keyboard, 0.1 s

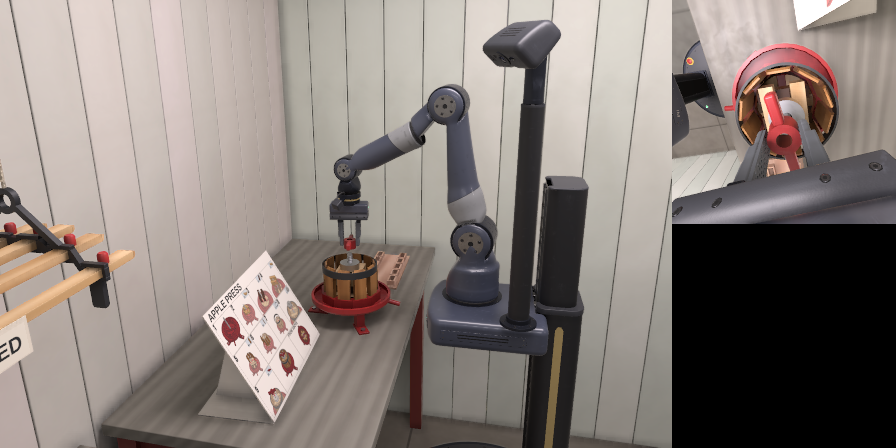R 22 573 1610, -1 100 -1, -99 -1 13, 36. Base. Camera 817, -1 31 95, 100 3 0

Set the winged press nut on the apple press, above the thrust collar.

> f1 w1 x13
